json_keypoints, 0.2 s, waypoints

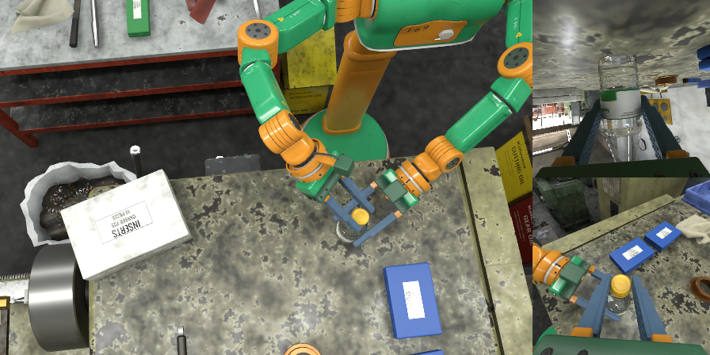R 501 -210 176, 51 58 -64, 74 -67 -1, 31. L 503 -212 64, 47 -80 -38, 86 51 0, 52. Camera 670 -399 1063, -28 3 -96, 10 99 1
{"right": {"points": [440.4, -279.3, 252.7, 482.6, -192.7, 176.7, 520.2, -226.5, 176.0]}, "left": {"points": [446.6, -116.5, 109.7, 534.2, -193.7, 64.4, 472.6, -230.3, 64.2]}}

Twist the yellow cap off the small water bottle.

{"right": {"points": [440.3, -279.0, 252.9, 486.0, -195.9, 176.4, 517.6, -224.4, 176.2]}, "left": {"points": [445.5, -116.6, 109.5, 532.2, -194.1, 64.4, 473.9, -229.2, 64.0]}}
